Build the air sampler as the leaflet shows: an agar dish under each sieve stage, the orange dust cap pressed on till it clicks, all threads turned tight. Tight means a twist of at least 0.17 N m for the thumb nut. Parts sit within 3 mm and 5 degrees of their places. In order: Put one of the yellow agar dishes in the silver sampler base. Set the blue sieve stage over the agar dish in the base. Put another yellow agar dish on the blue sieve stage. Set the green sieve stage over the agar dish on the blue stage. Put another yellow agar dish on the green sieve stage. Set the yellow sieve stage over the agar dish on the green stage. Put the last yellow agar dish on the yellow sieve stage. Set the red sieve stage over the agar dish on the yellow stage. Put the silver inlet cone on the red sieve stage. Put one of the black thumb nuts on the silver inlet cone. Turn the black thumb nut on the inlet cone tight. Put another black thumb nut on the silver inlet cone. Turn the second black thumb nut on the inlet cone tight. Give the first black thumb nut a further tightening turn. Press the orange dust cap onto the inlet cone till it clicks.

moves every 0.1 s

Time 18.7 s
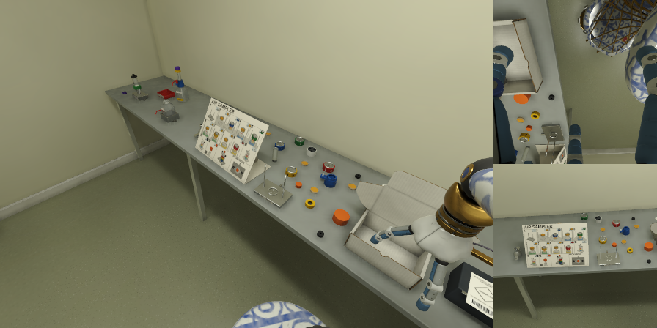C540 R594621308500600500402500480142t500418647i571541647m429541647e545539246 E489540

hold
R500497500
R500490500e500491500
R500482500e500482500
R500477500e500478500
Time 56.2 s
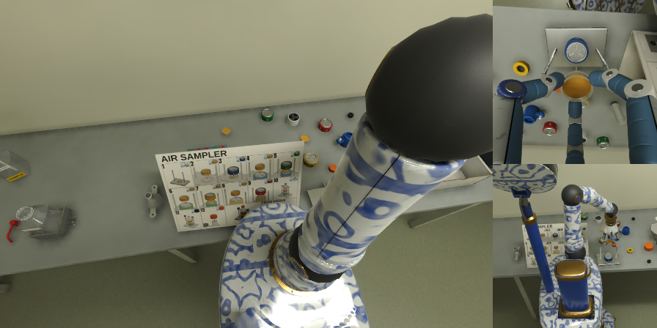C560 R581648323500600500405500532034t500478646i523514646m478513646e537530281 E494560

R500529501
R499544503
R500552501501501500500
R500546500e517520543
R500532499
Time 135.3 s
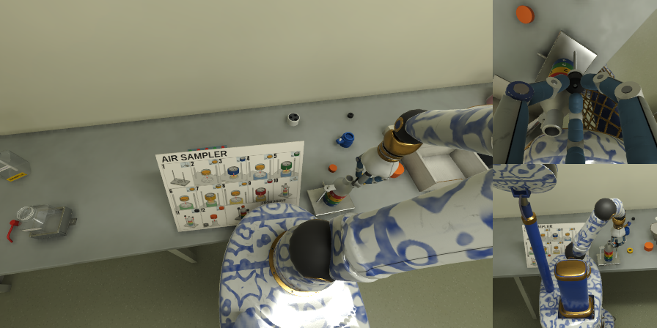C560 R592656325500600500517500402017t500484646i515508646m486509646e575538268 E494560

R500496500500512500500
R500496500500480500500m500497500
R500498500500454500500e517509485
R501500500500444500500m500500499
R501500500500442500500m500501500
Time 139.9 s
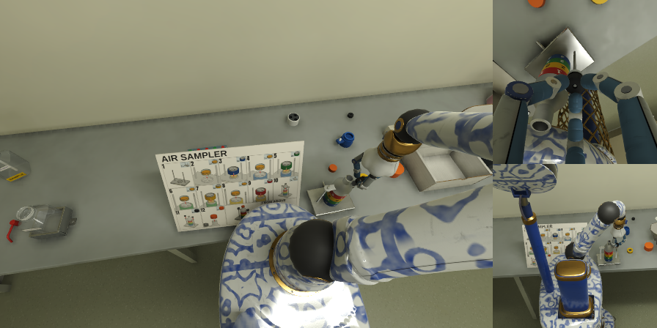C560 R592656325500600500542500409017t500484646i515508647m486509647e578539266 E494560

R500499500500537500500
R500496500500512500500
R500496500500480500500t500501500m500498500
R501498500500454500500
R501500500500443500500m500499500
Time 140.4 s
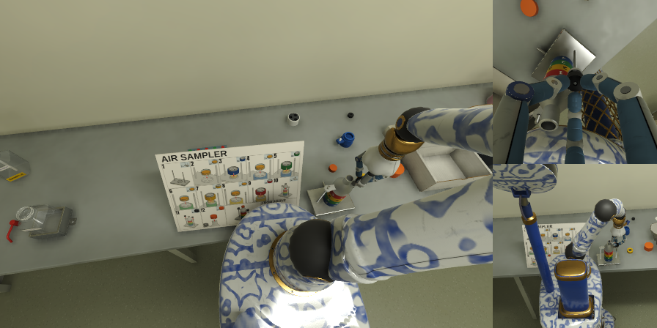C560 R592655325500600500545500411016t500484646i514508647m486507647e577539266 E494560

R500500500500441500500m500501500e526516481
R500502500500441500500m500501500
R501504500500450500500
R500505500500491500500
R499505500500534500500t500499500
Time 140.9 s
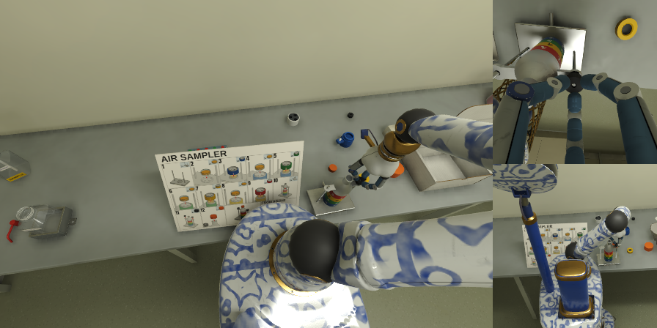C560 R592656325500600500596500471016t500485646i514508647m486508646e587546259 E494560

R499504500500555500500t500499501e481485516
R500504500500560501500
R500504500500561501500m500498500
R500503500500557500500t500498501m499498500
R500499500500537500500
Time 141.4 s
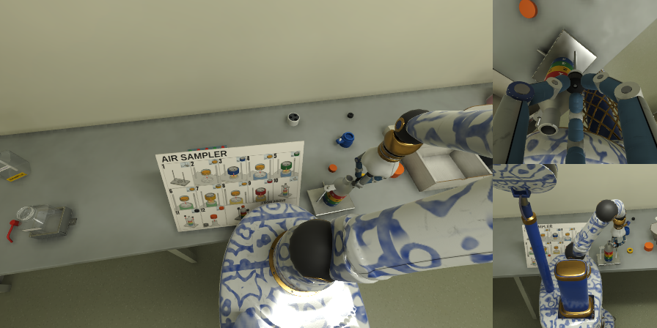C560 R592656325500600500523500403016t500485646i515508647m487509646e576538268 E494560

R500496500500511500500
R500496500500480500500i498499499m499498500
R500498500500455499500m500499500
R501500500500444500500t500501500m501500500
R501500500500442500500i500500501e527516482
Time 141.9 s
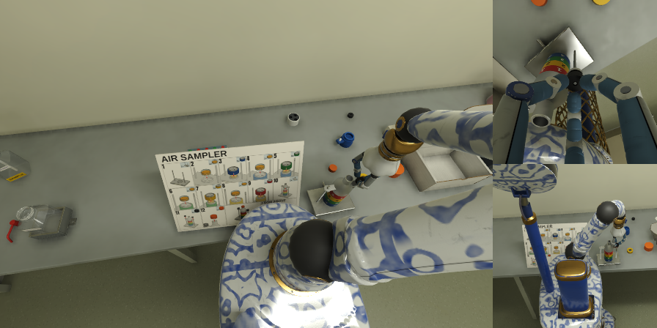C560 R592655325500600500564500423016t500483647i513508646m486507646e579540264 E494560

R500502500500442500500
R500504500500449500500
R500505500500490500500
R500505500500535500500i501500500e488491511
R499505500500555500500m500501501e481486516
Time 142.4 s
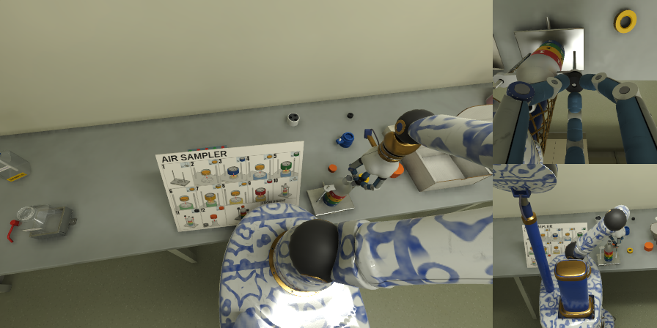C560 R593656325500600500589500454015t500484647i514507647m487508646e585544261 E494560

R500505500500560500500
R500504500500560500500m499500501
R500503500500556500500
R501500500500537500500
R501497500500512500500m498500502
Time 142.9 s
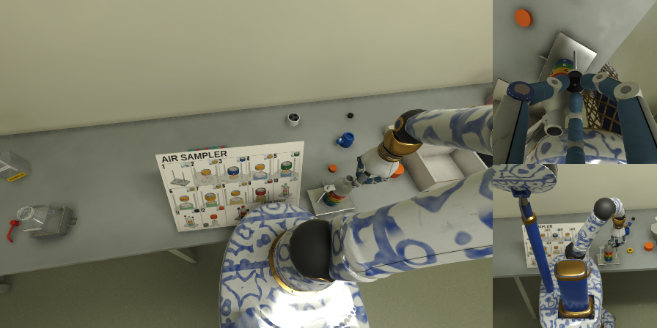C560 R592656325500600500514500401016t500484647i514508647m487509646e574537268 E494560

R500497500500481500500
R500498500500455500500
R500499500500444500500m501499500
R501500500500441500500m501499499e526517481
R500502500500441500500
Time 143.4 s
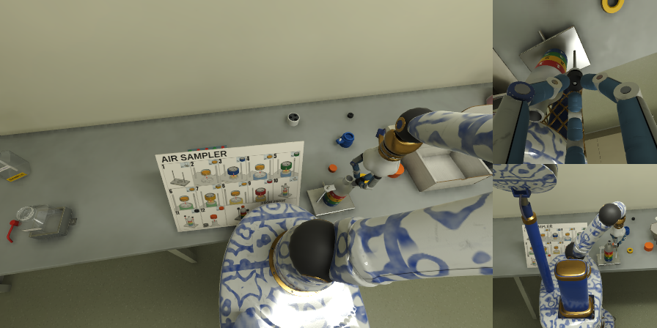C560 R592655325500600500579500439016t500484647i514508647m486508648e582542262 E494560

R501504500500449500500
R500505500500491500500
R500505500500535500500e490491511
R500505500500555500500m500501500
R500504500500559501500
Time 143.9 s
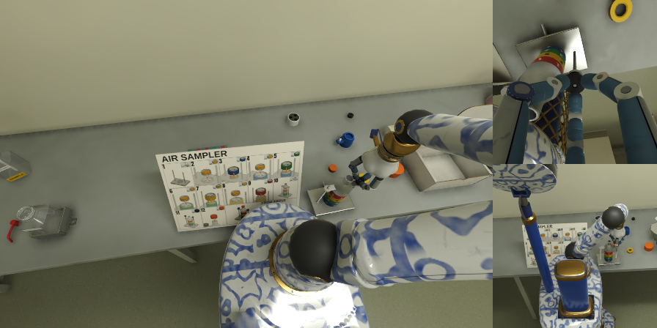C560 R592656325500600500577500436016t500484647i515508647m486509646e583542263 E494560

R500504500500560500500i499500499
R501503500500557500500
R500499500500537500500i498499500m499499501
R500496500500511500500t500499500i498499500
R500497500500480500500i497499500m499498501
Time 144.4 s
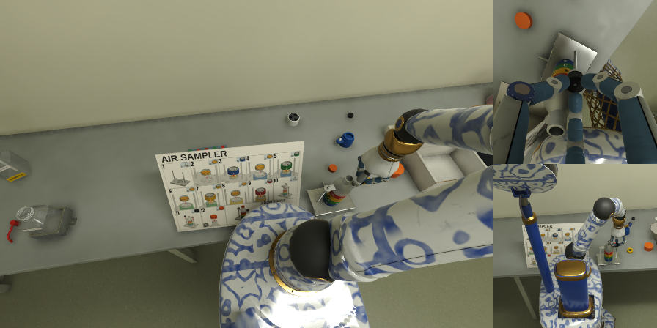C560 R592655325500600500514500401017t500484647i514508647m486509647e574537268 E494560

R501498500500455500500m500499500
R501499500500444500500i500501500e523513482
R500500500500441500500t500501500i501500500
R500502500500441500500
R500504500500450500500i501500500
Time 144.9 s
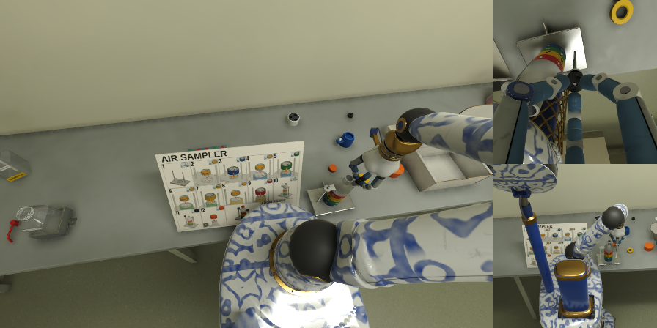C560 R592655325500600500591500458016t500484647i513508647m486508647e585544260 E494560

R500505500500490500500e508506498
R500505500500534500500e490492510
R500505500500555500500m501501500e480484517
R500504500500560500500e478484519
R500504500500561500500t500499500i500501501e478486519
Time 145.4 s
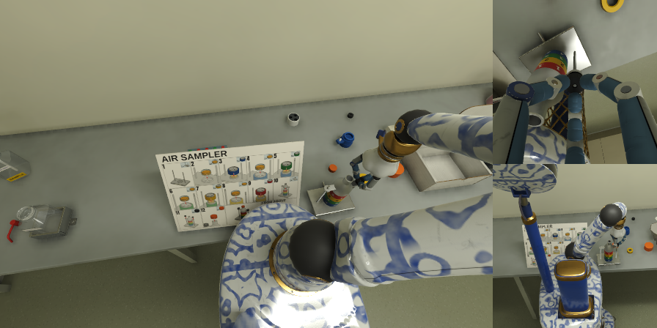C560 R592656325500600500561500421016t500484646i514507646m486508646e581541264 E494560

R500503500500557500500e480490517
R500500500500537500500
R501496500500516500500
Rt500500501
R500498500
